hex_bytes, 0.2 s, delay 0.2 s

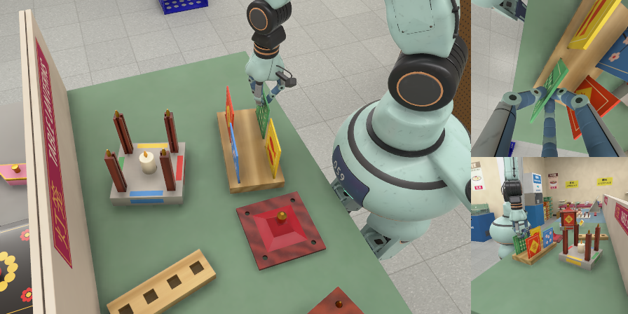R 75 707 763, 0 100 0, -99 0 -16, 6, tips 0 -14 147, 6 5 147, -10 6 146. Base. Camera 1630, 0 78 62, 100 -1 0

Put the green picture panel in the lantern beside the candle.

81382D689800800800FFF8008197EC7DF7F17E68207ED7EA800800800
